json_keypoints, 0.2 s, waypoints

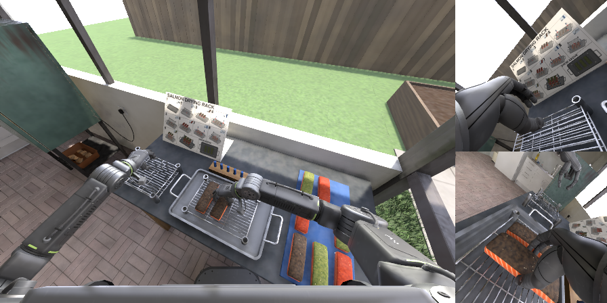R 400 23 66, -6 9 -99, 42 90 5, 42, tips 13 10 105, 20 65 105, 5 65 105, -8 35 48, -18 34 43. L 529 333 175, 39 -1 -92, -91 14 -39, 27, tips 13 -20 104, 20 -59 105, 6 -59 105, -8 -33 56, -18 -33 50. Base. Head 0 49. Camera 132 1 699, 66 0 -75, 0 -100 0
{"right": {"points": [407.4, 12.2, 185.1, 387.0, -5.4, 64.1, 413.2, 50.7, 67.4], "thumb": [13.0, 10.3, 104.6], "index": [20.3, 65.3, 105.1], "middle": [5.1, 64.5, 105.0], "ring": [-8.2, 34.5, 47.8], "little": [-18.0, 33.7, 43.2]}, "left": {"points": [482.7, 333.5, 285.1, 508.2, 335.8, 165.6, 550.6, 329.4, 183.6], "thumb": [12.8, -19.6, 104.4], "index": [19.9, -58.8, 105.3], "middle": [5.7, -58.7, 105.1], "ring": [-8.3, -33.4, 55.8], "little": [-18.1, -33.0, 50.1]}, "base": [0.0, 0.0, 0.000], "head": [0.000, 0.849]}

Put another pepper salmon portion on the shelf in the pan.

{"right": {"points": [406.5, 11.8, 177.5, 389.1, 1.1, 56.9, 409.1, 43.8, 59.4], "thumb": [13.8, 25.8, 102.5], "index": [19.7, 58.5, 104.1], "middle": [5.0, 56.7, 103.0], "ring": [-8.3, 34.2, 48.3], "little": [-17.7, 33.8, 43.2]}, "left": {"points": [482.6, 333.3, 285.2, 508.2, 335.8, 165.7, 550.4, 329.4, 183.6], "thumb": [12.8, -20.4, 104.4], "index": [19.9, -59.4, 105.3], "middle": [5.6, -59.3, 105.2], "little": [-17.9, -33.0, 50.2]}, "base": [0.0, 0.1, 0.000]}
